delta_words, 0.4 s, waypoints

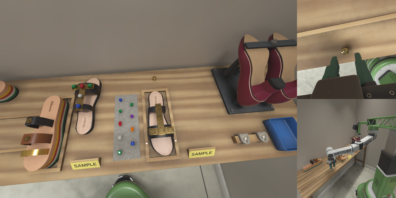R -568 376 -80, 1 100 1, 100 -1 8, 36. Base. Head 40 66. Camera 436, 0 91 41, 100 0 0

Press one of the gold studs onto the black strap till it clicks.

R left 4 down 12 tipleft 1 B500500500
